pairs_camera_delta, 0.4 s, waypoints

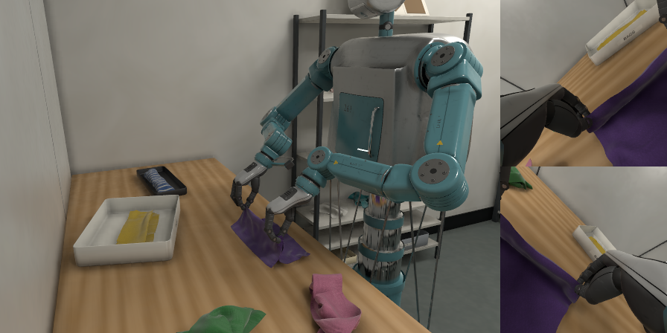R -14 121 1204, -5 96 26, -92 5 -38, 0, tips 17 44 122, 20 56 125, 4 53 123. L 74 182 996, -5 96 26, 92 -5 38, 0, tips 17 -45 122, 21 -57 125, 4 -54 123. Base. Camera 532, -2 -96 -29

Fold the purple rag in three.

R: position x=+28 y=-3 z=+11 rotation rx=-0.9 ry=-0.5 rz=+1.9 thumb thumb_x=+1 thumb_y=+18 thumb_z=-8 index index_x=-1 index_y=-16 index_z=-7 middle middle_x=+0 middle_y=-4 middle_z=-2 | L: position x=+28 y=-4 z=+11 rotation rx=-0.8 ry=-0.6 rz=+1.9 thumb thumb_x=+1 thumb_y=-18 thumb_z=-8 index index_x=-1 index_y=+16 index_z=-7 middle middle_x=+0 middle_y=+3 middle_z=-2 | base forward=+0 left=+0 turn_left=+0.0
